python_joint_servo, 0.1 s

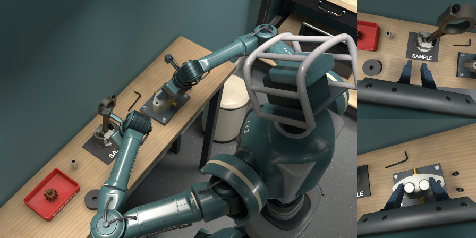R joints 79 27 -88 103 -129 79 72, 525 -55 80, 50 6 -86, 11 -99 0, 61. L joints 75 61 -71 125 -118 86 63, 462 240 146, 47 1 -88, 3 -100 0, 22. Torso joints 427. Base. Camera -155 707 1320, 37 -46 -81, -74 -67 4
right.servo_j([1.380, 0.477, -1.538, 1.804, -2.246, 1.378, 1.264])
right.gripper.move(0.061)
left.servo_j([1.312, 1.072, -1.245, 2.190, -2.052, 1.498, 1.104])
left.gripper.move(0.022)
torso.move(0.427)
base.move(0.000, 0.000, 0.000)

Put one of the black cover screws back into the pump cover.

right.servo_j([1.379, 0.477, -1.539, 1.803, -2.248, 1.377, 1.265])
right.gripper.move(0.071)
